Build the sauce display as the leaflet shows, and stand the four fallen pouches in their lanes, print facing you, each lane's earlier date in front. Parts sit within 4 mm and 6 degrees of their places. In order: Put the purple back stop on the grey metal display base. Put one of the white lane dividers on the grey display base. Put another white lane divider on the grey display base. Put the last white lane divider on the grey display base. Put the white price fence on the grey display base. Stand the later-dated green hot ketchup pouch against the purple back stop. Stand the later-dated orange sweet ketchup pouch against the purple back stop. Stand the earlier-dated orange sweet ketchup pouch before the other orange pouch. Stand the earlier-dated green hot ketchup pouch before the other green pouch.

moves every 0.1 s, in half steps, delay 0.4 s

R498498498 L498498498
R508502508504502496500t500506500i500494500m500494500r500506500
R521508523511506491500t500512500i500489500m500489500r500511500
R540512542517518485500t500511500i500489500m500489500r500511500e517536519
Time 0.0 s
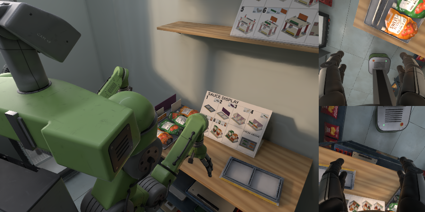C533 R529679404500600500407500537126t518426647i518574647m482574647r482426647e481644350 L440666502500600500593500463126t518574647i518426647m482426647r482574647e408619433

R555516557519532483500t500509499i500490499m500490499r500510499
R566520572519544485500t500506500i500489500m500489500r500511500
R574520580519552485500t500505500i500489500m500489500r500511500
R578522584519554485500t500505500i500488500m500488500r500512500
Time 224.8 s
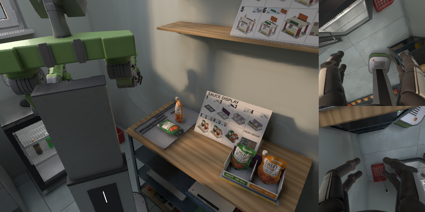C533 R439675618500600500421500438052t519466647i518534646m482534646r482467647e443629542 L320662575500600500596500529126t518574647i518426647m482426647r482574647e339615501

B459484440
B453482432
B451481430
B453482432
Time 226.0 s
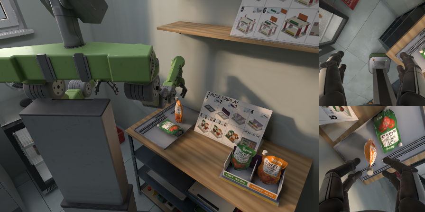C533 R524675557500600500404500472052t519466647i518534646m482534646r482467647e498629487 L397661561500600500600500491126t518574647i518426647m482426647r482574647e386615487

hold
hold
hold
hold
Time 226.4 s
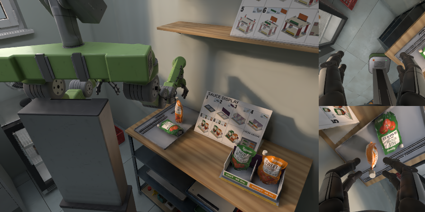C533 R524675558500600500404500473052t519466647i518534646m482534646r482467647e499629485 L397662563500600499600500490126t518574647i518426647m482426647r482574647e387615487

hold
hold
R494516496t500504500i500496500m500496500r500505500
R491536489t500505500i500495500m500495500
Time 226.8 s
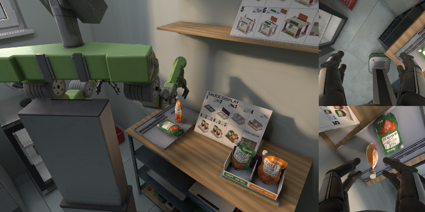C533 R525675556500600500404500473052t519466647i518534646m482534646r482467647e499630485 L398661561500600500600500490126t518574647i518426647m482426647r482574647e387615486

R493556490t500505500r500505500
R496564494t500505500i500495500m500495500r500505500
R498560498t500505500i500495500m500495500r500505500
R498550498t500505500i500495500m500495500r500505500
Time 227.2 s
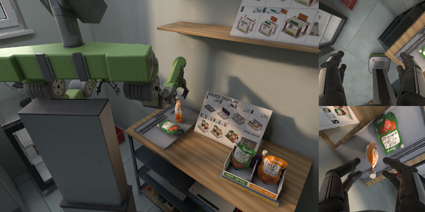C533 R524676557500600500404500473051t519467647i518534646m482533646r482467647e499630485 L398662562500600500600500490126t518574647i518426647m482426647r482574647e387615486

R498538498t500505500i500495500m500495500r500505500
R498530496t500505500i500495500m500495500r500505500
R498516496t500505500i500495500m500495500r500505500
Rt500505500i500495500m500495500r500505500
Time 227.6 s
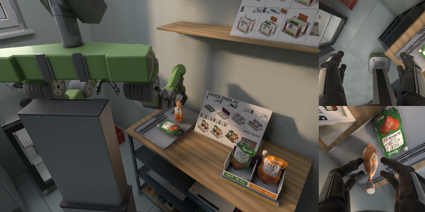C533 R524689556500600499404500473038t519474647i518527646m482527646r482474647e498634483 L398661561500600500600500490126t518574647i518426647m482426647r482574647e387615486

Rt500505500i500495500m500495500r500506500
Rt500506500i500495500m500494500r500506500
Rt500506500i500495500r500507500
Rt500506499i500494499m500493499r500507499
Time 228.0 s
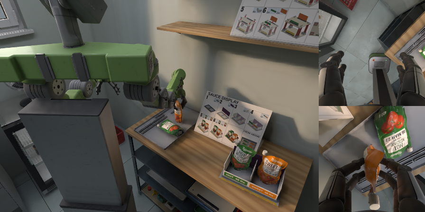C533 R524696556500600500404500473027t519479647i518522646m482522647r482479647e498635483 L398661562500600500600500490126t518574647i518426647m482426647r482574647e387615486

Rt500507499i500494499m500497499r500508499
Rt500502499i500493499r500508498
Rr500508499
Ri500493499r500508499
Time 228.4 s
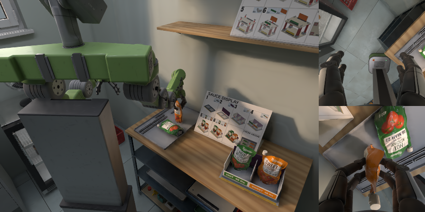C533 R523696556500600500404500473019t519483647i518519647m482521648r482483648e498635482 L398661562500600500600500490126t518574647i518426647m482426647r482574647e387615486

Ri500493499r500503499
Ri500493499
Rt500505498i500492497m500491497r500510496
Rt500512496i500484493m500482494r500519492
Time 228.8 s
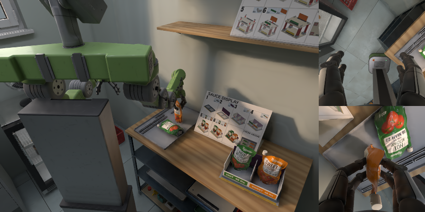C533 R524696556500600500404500473015t519484647i518516648m482522648r482487648e498635482 L398661562500600500600500490126t518574647i518426647m482426647r482574647e387615486

Rt500517493i500477488m500474489r500527487
Rt500517493i500476488m500474489r500526487
Ri500478489
Rt500513494
hold
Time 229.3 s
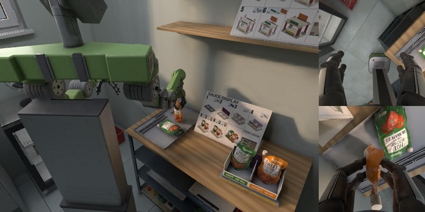C533 R524696556500600500404500473011t519486647i518513647m482520647r482489647e498635482 L398661562500600500600500490126t518574647i518426647m482426647r482574647e387615486

Ri500479489m500479491
hold
Rr500520489
R498492498m500478490
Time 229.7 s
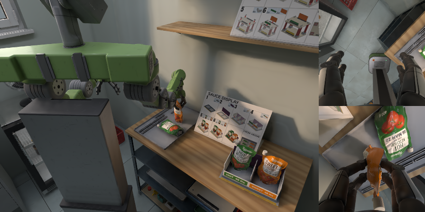C533 R524697556500600500404500473002t518491645i518509646m482515646r482496645e498635482 L398661562500600500600500490126t518574647i518426647m482426647r482574647e387615486

hold
R498492498
hold
hold
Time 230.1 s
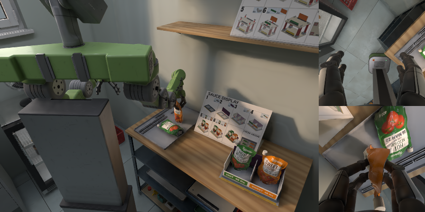C533 R524696556500600500404500473002t517492645i518510646m482515646r482496645e498635482 L398661562500600500600500490126t518574647i518426647m482426647r482574647e387615486

hold
hold
Rt501512494
hold
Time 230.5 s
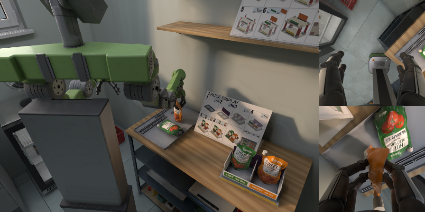C533 R524696556500600500404500473002t518491645i518510646m482514646r482496645e498635482 L398661562500600500600500490126t518574647i518426647m482426647r482574647e387615486

hold
hold
hold
hold
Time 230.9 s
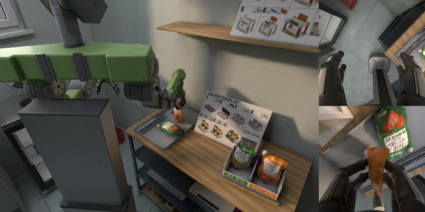C533 R524696556500600500404500473002t518491645i518510646m482514646r482496645e498635482 L398661562500600500600500490126t518574647i518426647m482426647r482574647e387615486

hold
hold
hold
hold
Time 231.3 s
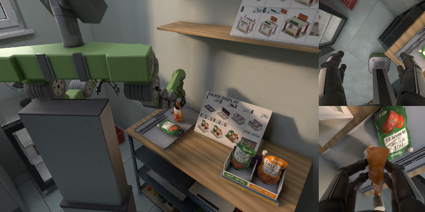C533 R524696556500600500404500473002t518491645i518510646m482514646r482496645e498635482 L398661562500600500600500490126t518574647i518426647m482426647r482574647e387615486

R496480496
R498466494
R500448492
R505440482502500500500
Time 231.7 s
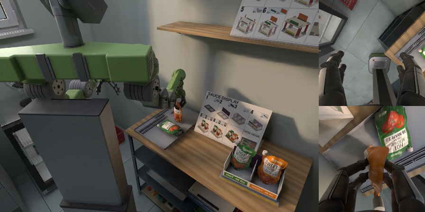C533 R524696556500600500404500473002t518491645i518510646m482514646r482496645e498635482 L398661562500600500600500490126t518574647i518426647m482426647r482574647e387615486

R516428467508500498500
R527428445512500495500
R540436426514498491500
R549446412517494489500
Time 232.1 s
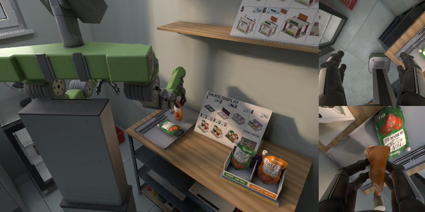C533 R524690556501600500404501473002t518492644i518510646m482514646r482496645e498635482 L398661562500600500600500490126t518574647i518426647m482426647r482574647e387615486

R553456405517492489500
R555464403513490487500
R555470403509488486500
R557472403505488486500r500521489
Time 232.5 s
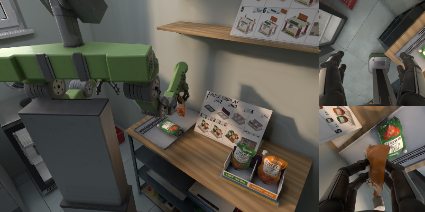C533 R529677546504599509404507472001t518492644i518509646m482514646r482496645e499641473 L398661562500600500600500490126t518574647i518426647m482426647r482574647e387615486

R557472403501490486500
R555472403499490484500
R555472403499488484500
R555472403497488486500
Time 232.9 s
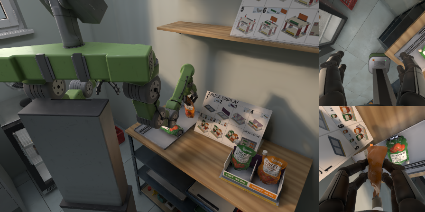C533 R541669527512597521407519467002t518491645i518509646m482514646r482496645e499649458 L398661561500600500600500490126t518574647i518426647m482426647r482574647e387615486

R555470403495490486500
R555470405493490486500i500478488
R555470405493490486500
R555470405491492486500
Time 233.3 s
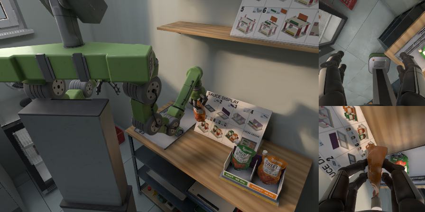C533 R554664508521595524413529460002t518491645i518510646m482514646r482496646e500651446 L398661562500600500600500490126t518574647i518426647m482426647r482574647e387615487

R555470403489492485500t500513494
R553470405489490485500
R555470405489490485500
R555470405487492485500
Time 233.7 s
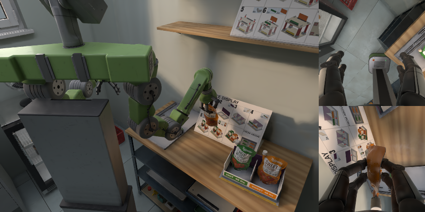C533 R566658488528593522420535452002t518491645i518510646m482514646r482496646e501649438 L398661562500600500600500490126t518574647i518426647m482426647r482574647e387615487

R553470407487492485500i500477488r500521488
R553470407487492485500
R553468407485492487500
R553468407483492489500
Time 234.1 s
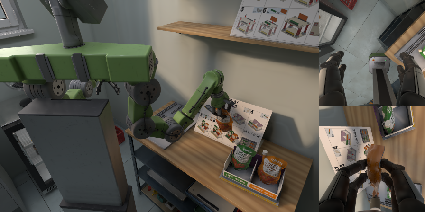C533 R578653468536592518427539444002t518491645i518510646m482514646r482496646e504646433 L398661562500600500600500490126t518574647i518426647m482426647r482574647e387615487

R553468407482492491500m500478490
R553470407484494493500
R555470405484494499500
R555472407484492505500
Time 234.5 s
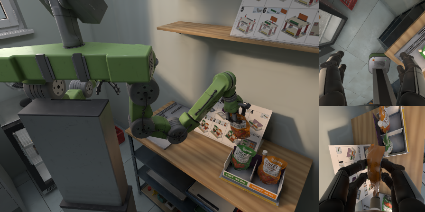C533 R591647449543589512435540436003t518491645i518510646m482514646r482496646e509644428 L398661562500600500600500490126t518574647i518426647m482426647r482574647e387615487

R557484407485490517500
R557502407487490527500
R550530416492492534500
R542558432496492534500
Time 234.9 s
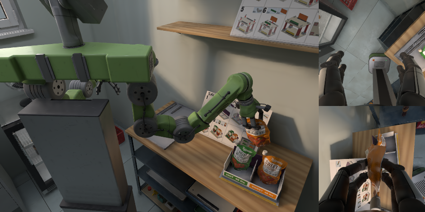C533 R603642429545589504440534428003t518491645i518510646m482514646r482496646e518638423 L398661562500600500600500490126t518574647i518426647m482426647r482574647e387615487

R526576455498494532500
R513580475501496528500
R503572490501498522500
R498558498501498518500
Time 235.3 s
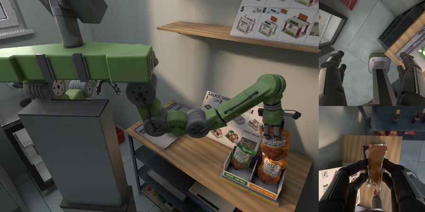C533 R615644410528596499441516421002t518491645i518510647m482515646r482496645e532624416 L398661562500600500600500490126t518574647i518426647m482426647r482574647e387615487

R496544502501500512500
R498530500502500506500
R498514498
hold
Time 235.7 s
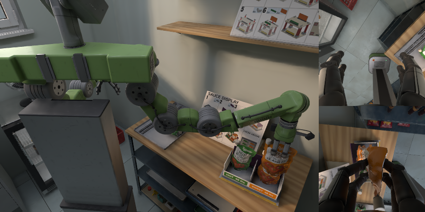C533 R619661404506600499442503419002t518491645i518510647m482515646r482496646e541620412 L398661561500600500600500490126t518574647i518426647m482426647r482574647e387615487

hold
hold
hold
hold
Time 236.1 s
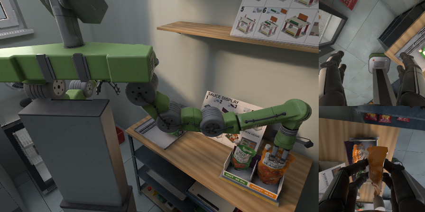C533 R619668404499600500442500419002t518491645i518510647m482515646r482496646e544621412 L398661562500600500600500490126t518574647i518426647m482426647r482574647e387615487

hold
R496496498
R496498500
hold
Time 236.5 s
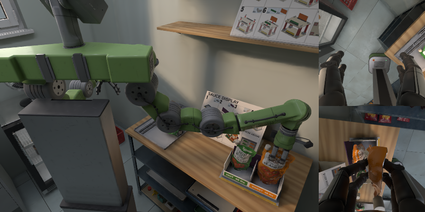C533 R619668404500600500442500419002t518491645i518510647m482515646r482496646e544621412 L398661562500600500600500490126t518574647i518426647m482426647r482574647e387615487

R496496498
hold
R496494498
hold
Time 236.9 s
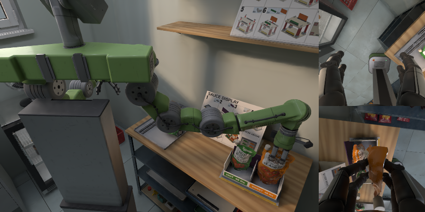C533 R619669404500600500442500419002t518491645i518510647m482515646r482496646e544621412 L398661562500600500600500490126t518574647i518426647m482426647r482574647e387615487

hold
hold
hold
hold
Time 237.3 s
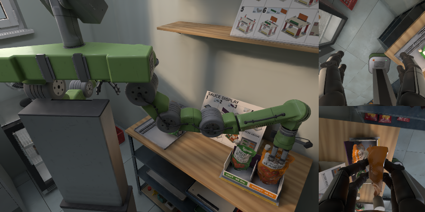C533 R619669404500600500442500419002t518491645i518510647m482515646r482496646e543621412 L398661562500600500600500490126t518574647i518426647m482426647r482574647e387615487

hold
hold
hold
hold
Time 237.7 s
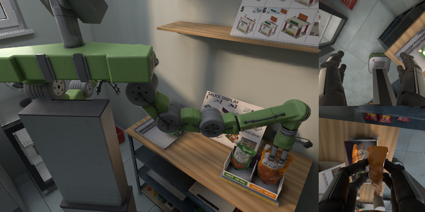C533 R619669404500600500442500419002t518491645i518510647m482515646r482496646e543621412 L398661562500600500600500490126t518574647i518426647m482426647r482574647e387615487

hold
hold
hold
R498508500
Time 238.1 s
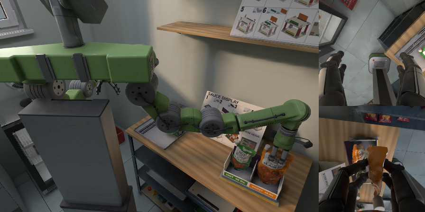C533 R619669404500600500442500419002t518491645i518510647m482515646r482496646e543621412 L398661562500600500600500490126t518574647i518426647m482426647r482574647e387615487

R500524500
R500538502
R502546504e498506504 Le502502502
R500552504
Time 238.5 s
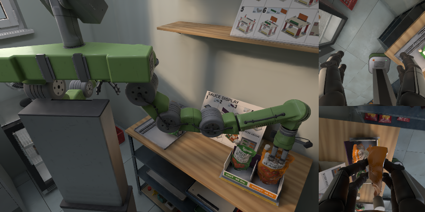C533 R619669404500600500442500419002t518491645i518510647m482515646r482496646e543621412 L398661562500600500600500490126t518574647i518426647m482426647r482574647e387615487

R500552502
R498550500
R498542500
R496534500
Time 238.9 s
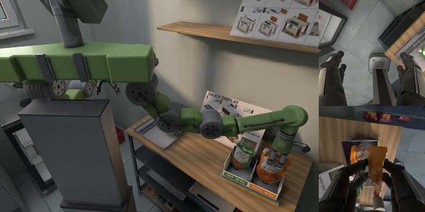C533 R620677405499600500442500419002t518491645i518510647m482515646r482496646e543624413 L398661562500600500600500490126t518574647i518426647m482426647r482574647e387615487

R496528500
R496522498
R498516498
R496508498
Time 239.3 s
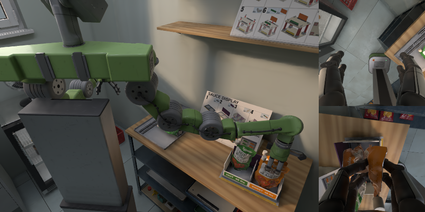C533 R620688405499600500442500419002t518491645i518510647m482515646r482496646e543627413 L398661562500600500600500490126t518574647i518426647m482426647r482574647e387615487

hold
hold
R498494498
hold
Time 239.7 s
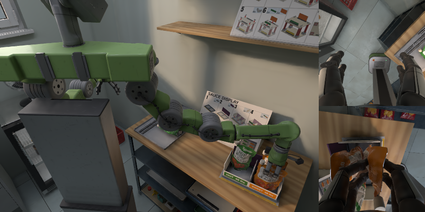C533 R620694405500600500442500419002t518491645i518510647m482515646r482496646e543628413 L398661562500600500600500490126t518574647i518426647m482426647r482574647e387615487

hold
hold
hold
hold
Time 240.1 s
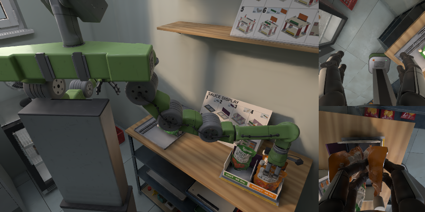C533 R620695405500600500442500419002t518491645i518510647m482515646r482496646e543629413 L398661562500600500600500490126t518574647i518426647m482426647r482574647e387615487

hold
hold
hold
hold
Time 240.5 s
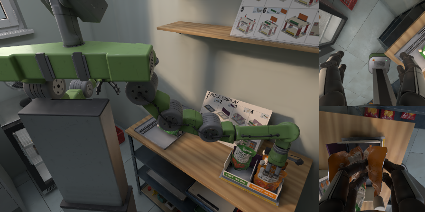C533 R620695405500600500442500419002t518491645i518510647m482515646r482496646e543628413 L398661562500600500600500490126t518574647i518426647m482426647r482574647e387615487

hold
hold
hold
hold
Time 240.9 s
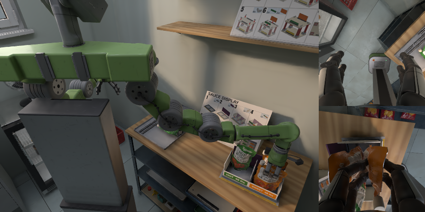C533 R620695405500600500442500419002t518491645i518510647m482515646r482496646e543628413 L398661562500600500600500490126t518574647i518426647m482426647r482574647e387615487

hold
hold
hold
hold
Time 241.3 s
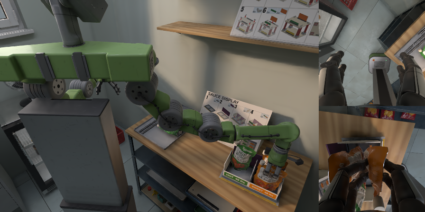C533 R620695405500600500442500419002t518491645i518510647m482515646r482496646e543628413 L398661562500600500600500490126t518574647i518426647m482426647r482574647e387615487

hold
hold
hold
hold
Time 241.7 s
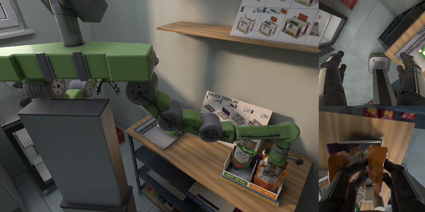C533 R620695405500600500442500419002t518491645i518510647m482515646r482496646e543628413 L398661562500600500600500490126t518574647i518426647m482426647r482574647e387615487

hold
hold
hold
hold
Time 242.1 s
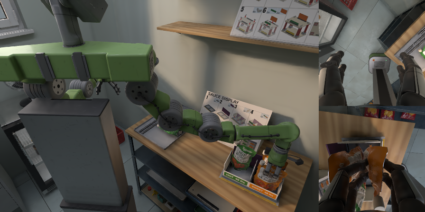C533 R620695405500600500442500419002t518491645i518510647m482515646r482496646e543628413 L398661562500600500600500490126t518574647i518426647m482426647r482574647e387615487

hold
hold
hold
hold
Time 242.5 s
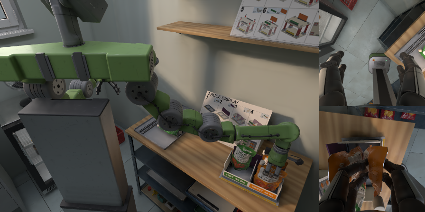C533 R620695405500600500442500419002t518491645i518510647m482515646r482496646e543628413 L398661562500600500600500490126t518574647i518426647m482426647r482574647e387615487

hold
hold
hold
hold
